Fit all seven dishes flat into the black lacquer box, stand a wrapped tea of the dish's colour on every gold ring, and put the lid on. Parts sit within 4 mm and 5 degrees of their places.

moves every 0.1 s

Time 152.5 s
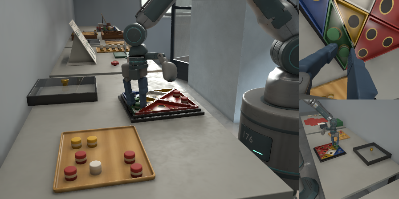C519 R493587487508600496590491457031e557457486

hold
hold
R502492499
R502485498
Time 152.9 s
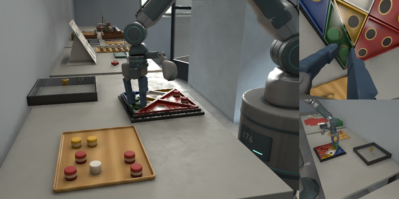C519 R494586487508600496590491457031e558457486

R502478493
R501477485
R499484468
R499493452500500500504
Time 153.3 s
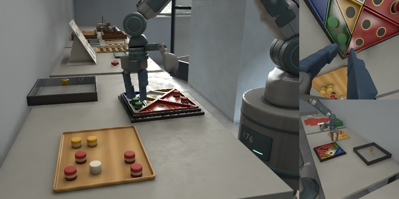C519 R493578478508600496590491457031e562453482

R498499440
R499499435
R499499433
R498498433
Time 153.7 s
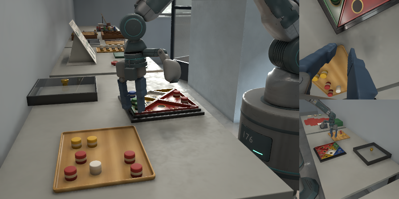C519 R493579450508600497590491457035e561455470

R499499433
R499499433
R498499433
R498499435
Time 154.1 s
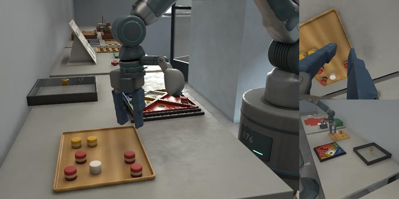C519 R492578425508600497590491456035e559459457

R498499440
R499499448
R499503465
R500507482
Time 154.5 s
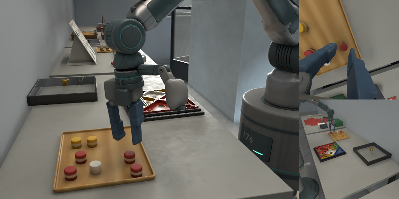C519 R492580403508600497590491456035e558465446

R500510494
R500510499
R501506501
hold
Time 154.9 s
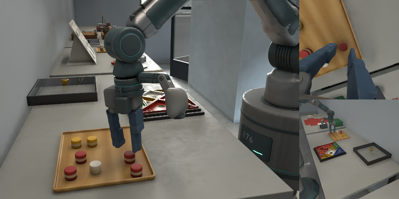C519 R492583402508600497590491457035e556467444

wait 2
R500499501
hold
R500499501
R500499502
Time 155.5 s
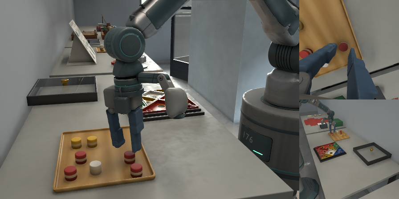C519 R492583402508600496590491457035e556467445

hold
hold
hold
R501503501
R502507502
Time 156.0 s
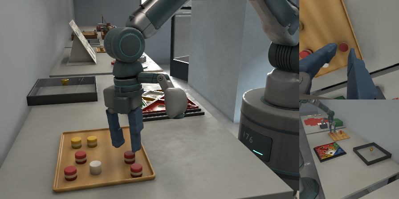C519 R492584402508600496590491457035e556468445

R502511502
R502512501
R501510501
R501507501
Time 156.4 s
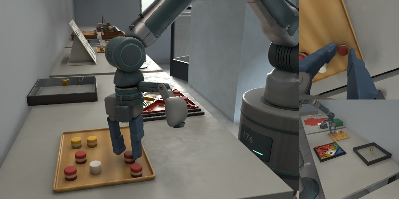C519 R492589403508600497590491457035e554470444

R501503501
R501501500
hold
R500499501500500501486
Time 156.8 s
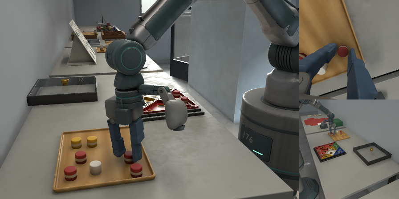C519 R492591403508600497590491457035e554470444

R500499501
hold
hold
hold
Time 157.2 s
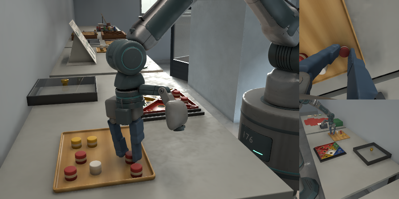C519 R492591403508600497590492457026e554470444

R501499501500500500494
hold
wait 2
R501493500
R501484501
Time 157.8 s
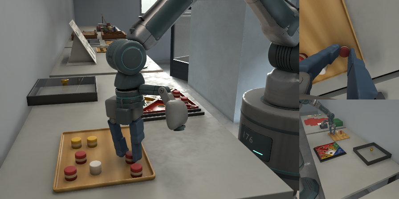C519 R492590403508600497590492456026e554470444

R502471504
R504462510
R509468526
R513481542500500499500
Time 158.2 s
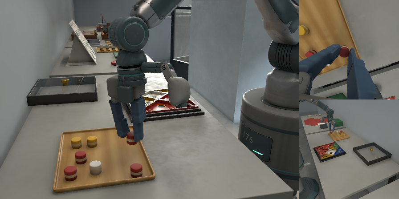C519 R493578406507600496590492457026e560462449

R516492555
R519497562
R521499564
R521499565
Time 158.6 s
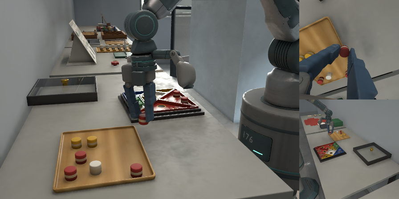C519 R501576433508600495590491457026e566453462

R521499564
R520500564
R520500564
R521499565
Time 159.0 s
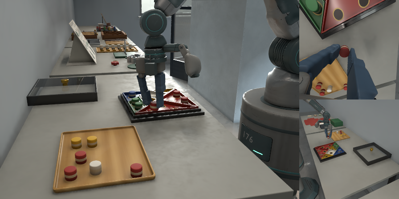C519 R509576460508600495590491457026e573447474

R521499565
R520499565
R520499564
R520499563
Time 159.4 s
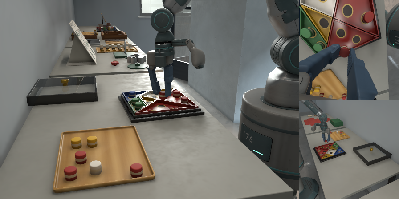C519 R516576484508600495590491457026e579444486

R519499559
R517499552
R512501535
R506503518
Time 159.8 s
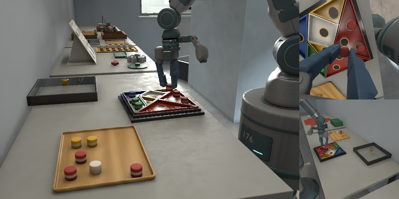C519 R523576509508600495590491457026e582443494

R502506507
R501508502
R501506500
hold
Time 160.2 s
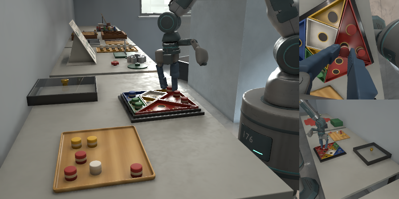C519 R523579511508600496590491457026e579444495

hold
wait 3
R501499498
hold
hold
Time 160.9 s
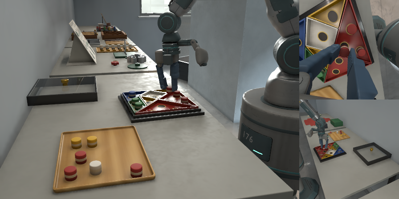C519 R523579510508600496590491457026e579444495

R502498500
hold
R501499500
R501502499
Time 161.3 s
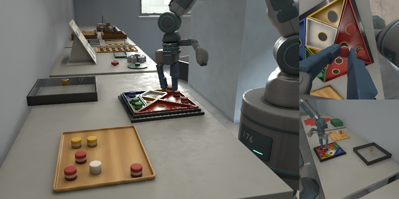C519 R523579510508600496590491457026e579444495

R501505499
R501509499
R501512499
R501513499
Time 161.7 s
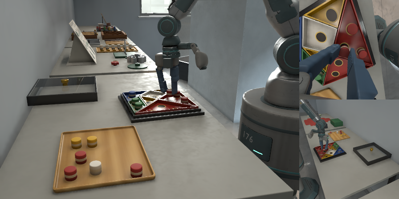C519 R523583510508600496590491457026e576446495

R501511500
R501507500
R501503500
hold
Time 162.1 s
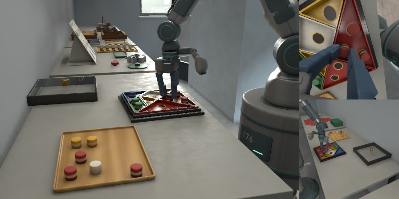C519 R523587510508600496590491457026e574447496

hold
R501499499
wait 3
R502499500500500500510
R501499500500500500506
hold
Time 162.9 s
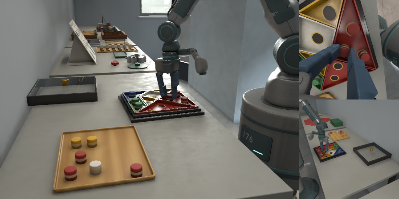C519 R523587510508600496590491457027e573447496

hold
hold
hold
R502492499
R502485498
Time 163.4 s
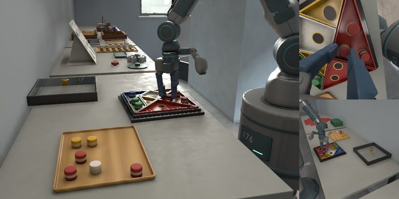C519 R523586510508600496590491457032e574447496

R500479495500501501500
R495478490500502500500
R484484477500505500500
R474493463500508500503
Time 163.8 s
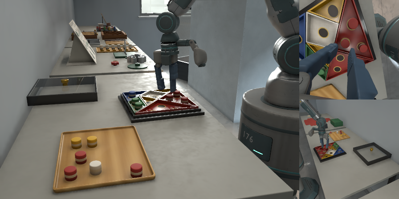C519 R520578505508600496588491453032e578444493

R468498453500511500500
R465499449500512500500
R464499447499512501500
R464499447499511501500
